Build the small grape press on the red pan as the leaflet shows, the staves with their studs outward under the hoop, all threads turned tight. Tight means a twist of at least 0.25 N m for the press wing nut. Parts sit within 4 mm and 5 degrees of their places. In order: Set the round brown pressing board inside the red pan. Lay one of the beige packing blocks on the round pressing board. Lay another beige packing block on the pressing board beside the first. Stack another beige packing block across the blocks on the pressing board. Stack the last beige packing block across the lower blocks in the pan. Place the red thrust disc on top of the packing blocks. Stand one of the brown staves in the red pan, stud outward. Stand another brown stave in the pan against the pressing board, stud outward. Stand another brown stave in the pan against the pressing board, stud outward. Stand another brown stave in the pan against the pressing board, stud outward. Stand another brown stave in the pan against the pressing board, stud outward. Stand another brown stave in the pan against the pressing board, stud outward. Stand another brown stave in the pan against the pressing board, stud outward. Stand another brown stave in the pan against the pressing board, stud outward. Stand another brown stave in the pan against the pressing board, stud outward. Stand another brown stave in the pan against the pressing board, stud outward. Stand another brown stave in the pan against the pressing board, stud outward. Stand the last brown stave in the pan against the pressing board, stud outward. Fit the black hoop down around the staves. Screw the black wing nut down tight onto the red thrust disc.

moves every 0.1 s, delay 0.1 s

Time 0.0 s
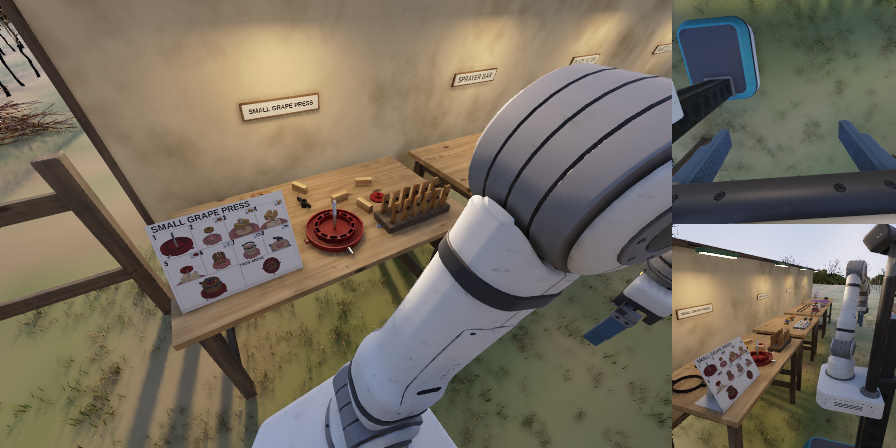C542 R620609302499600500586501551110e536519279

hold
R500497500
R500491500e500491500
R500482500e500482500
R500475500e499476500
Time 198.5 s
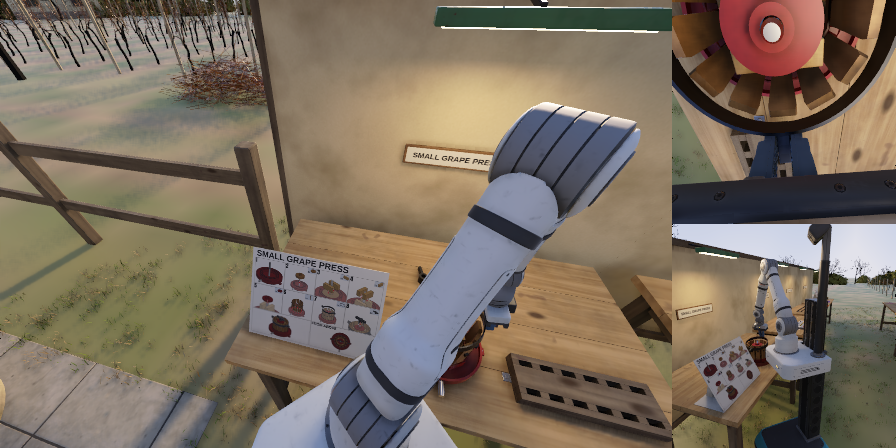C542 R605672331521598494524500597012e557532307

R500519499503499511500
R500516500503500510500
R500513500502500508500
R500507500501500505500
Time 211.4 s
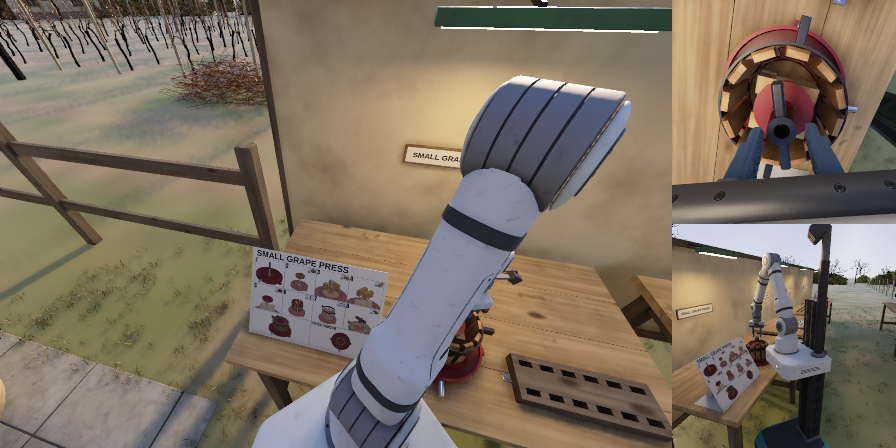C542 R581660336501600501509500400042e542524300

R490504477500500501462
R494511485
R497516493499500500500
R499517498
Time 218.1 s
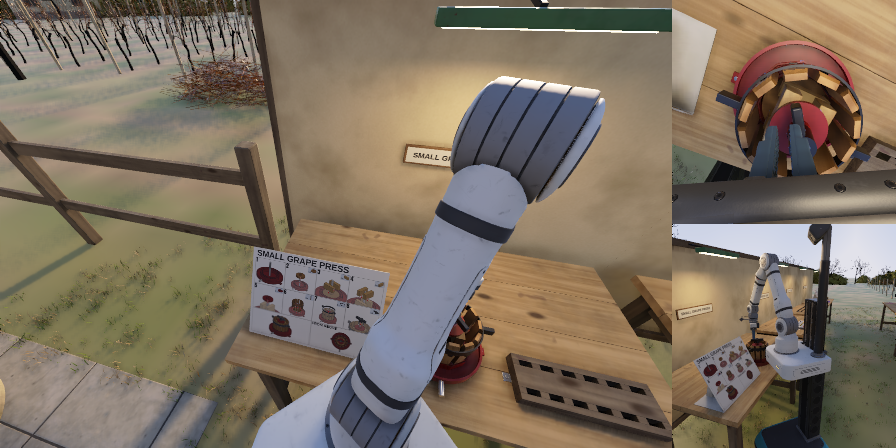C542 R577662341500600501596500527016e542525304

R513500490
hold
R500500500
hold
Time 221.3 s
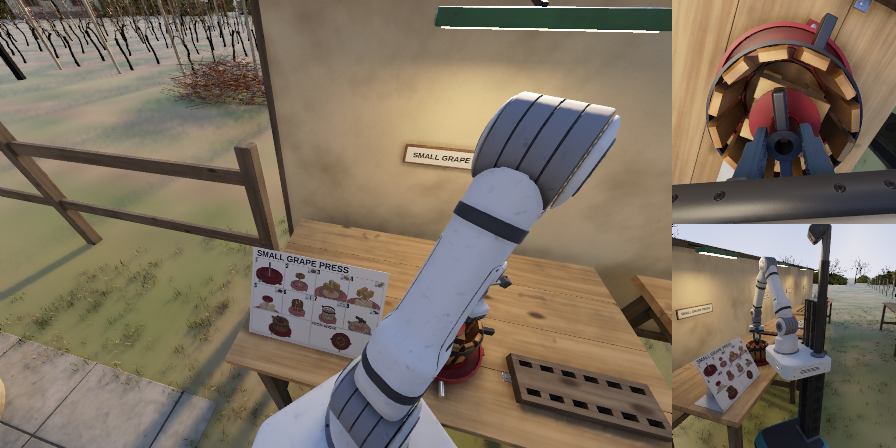C542 R582671337500600500514500401032e550529307

R500500499501542500500
R500500499501534500500
R500500499501530500500
R500500499501528500500
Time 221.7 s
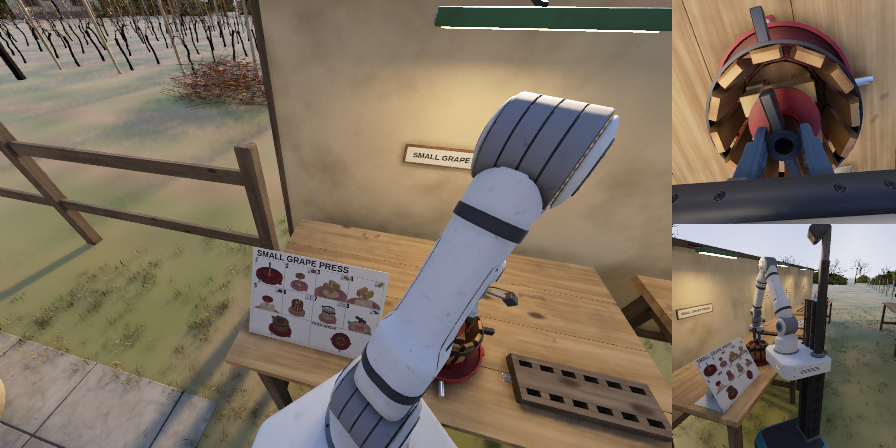C542 R582671337500600499459500409031e550529307

R500500498501526500500
R499500499501525500492
R499500499501523500500
R499500499501518500500
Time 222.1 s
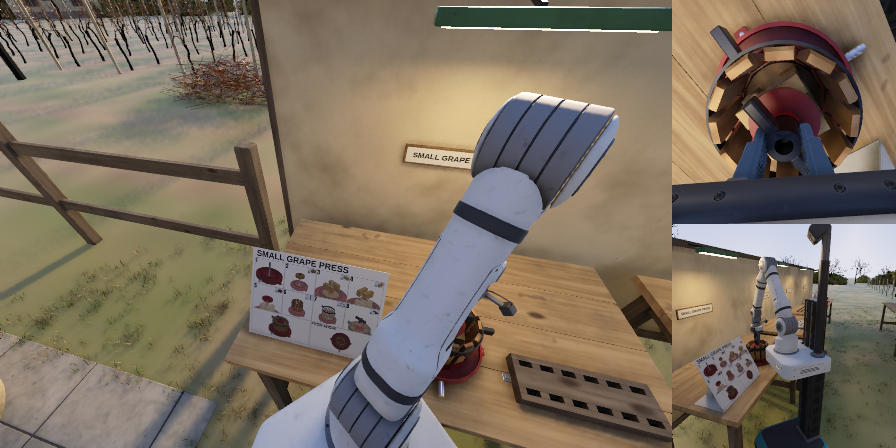C542 R582671337500600499430499429031e550529307

R500500499501513500500
R500500499501510500500
hold
hold
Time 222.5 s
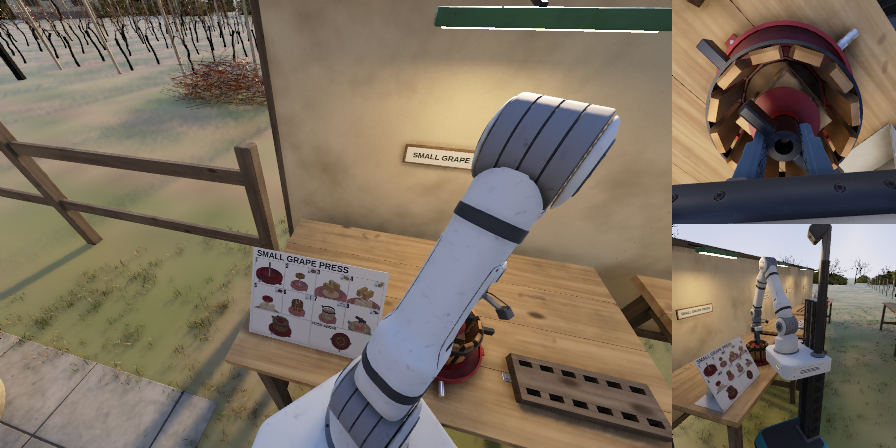C542 R582671337500600500421500439032e550529307

R500500499500504500516
hold
hold
hold
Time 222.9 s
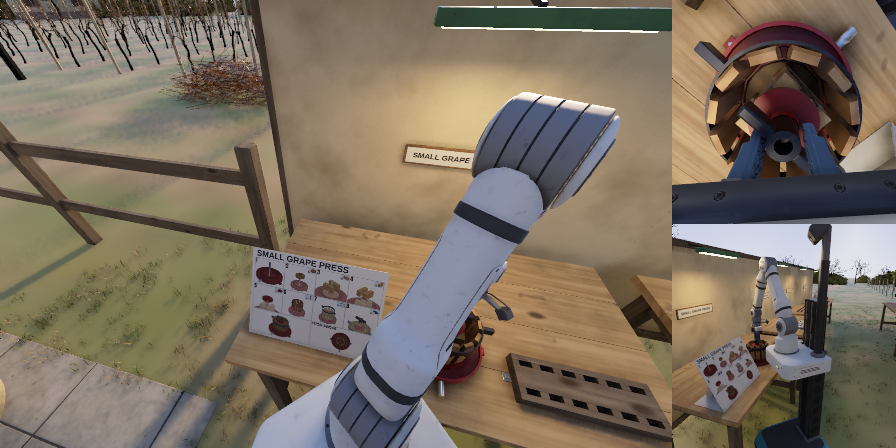C542 R582671337500600500419500441047e551529307

hold
hold
R500498500
R500491500
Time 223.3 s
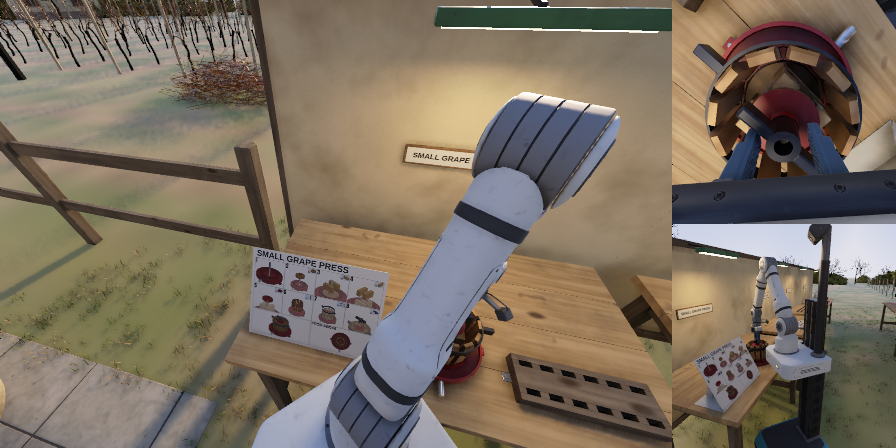C542 R582671336500600500419500442048e551529307

R499480500
R499463499
R497450497501499500540
R490446490500499500540
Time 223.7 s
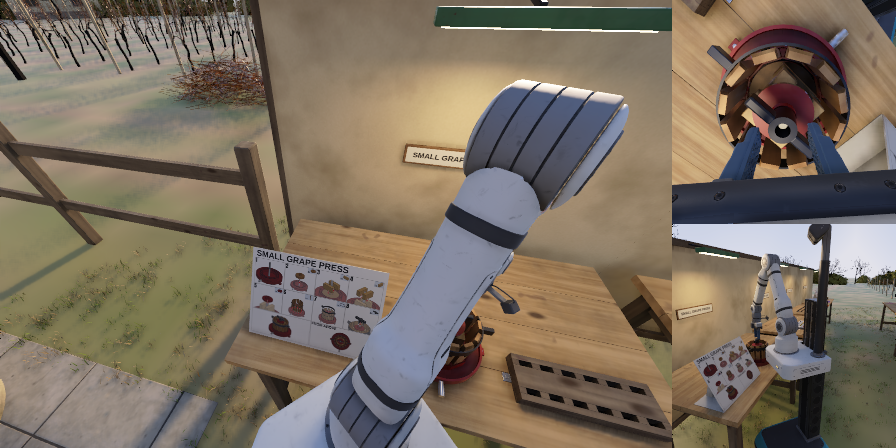C542 R582660336500600500419500442048e545525302

R483452484500500500540
R482465484500500500540
R487478488500500500540
R493490494499500500535
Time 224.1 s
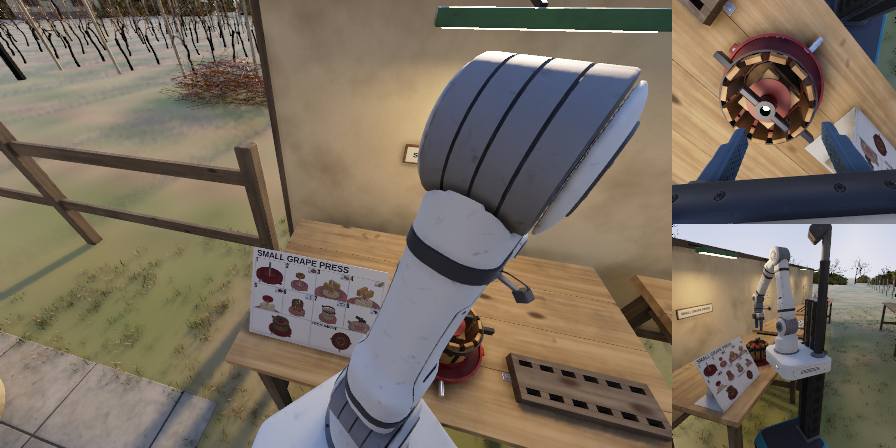C542 R576642331500600501419501441080e529518287

hold
hold
hold
hold
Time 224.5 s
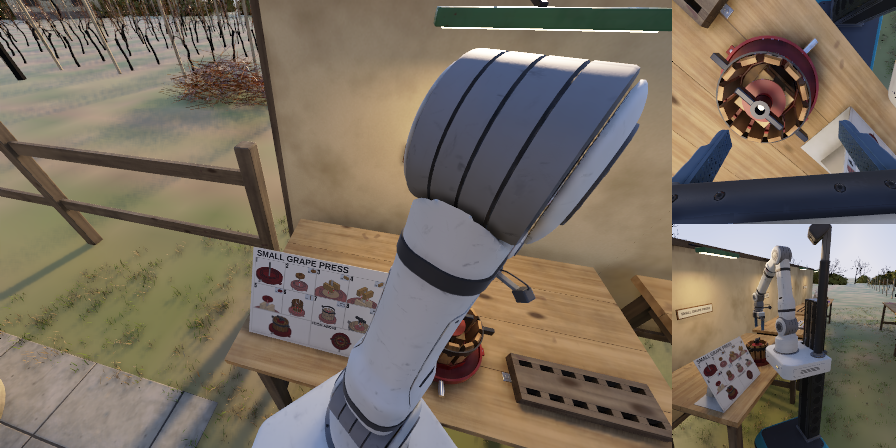C542 R575641330501600500419500441110e525517284

hold
hold
hold
hold
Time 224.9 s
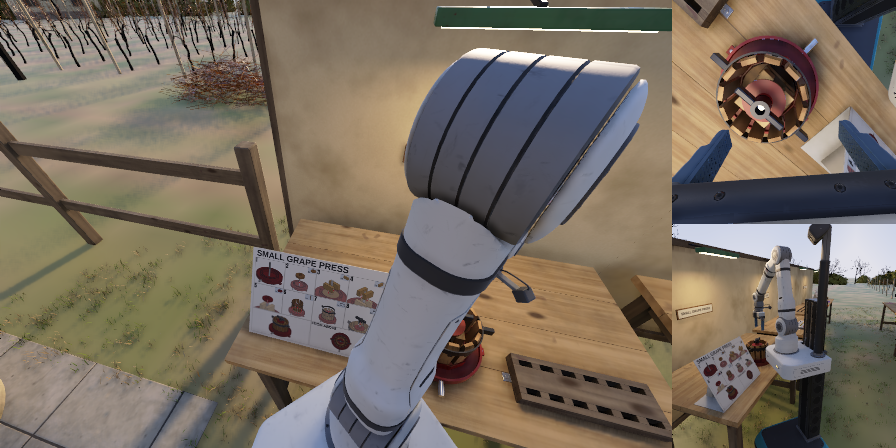C542 R575641330501600500419500441110e525517284

hold
hold
hold
hold
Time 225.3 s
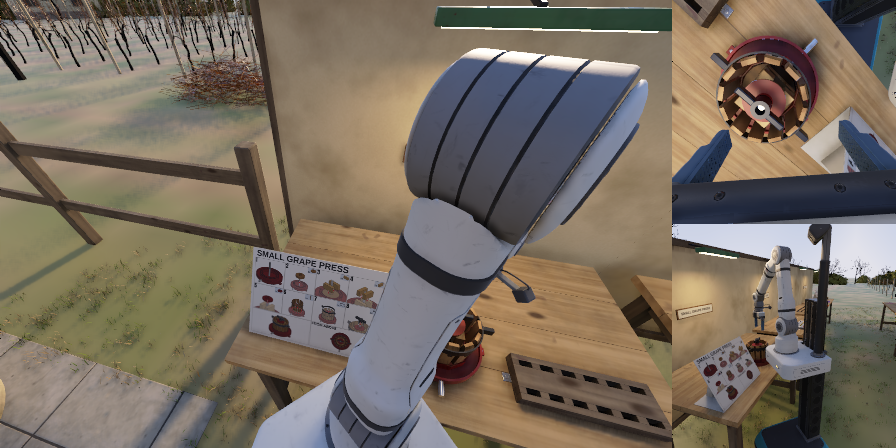C542 R575641330501600500419500441110e525517284

done
